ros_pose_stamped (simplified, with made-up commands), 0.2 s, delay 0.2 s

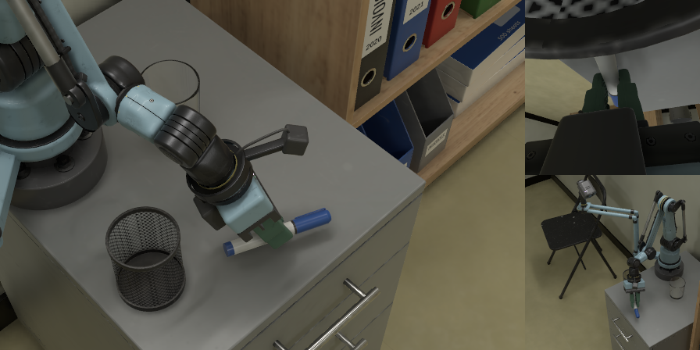R 300 -125 642, 43 10 -90, -42 90 -10, 16. Camera 292 -677 1476, -1 60 -80, 100 2 1
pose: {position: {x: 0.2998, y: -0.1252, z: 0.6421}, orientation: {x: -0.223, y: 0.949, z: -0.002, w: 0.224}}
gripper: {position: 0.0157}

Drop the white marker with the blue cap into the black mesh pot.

pose: {position: {x: 0.2920, y: -0.1383, z: 0.6855}, orientation: {x: -0.282, y: 0.934, z: -0.135, w: 0.170}}
gripper: {position: 0.0000}
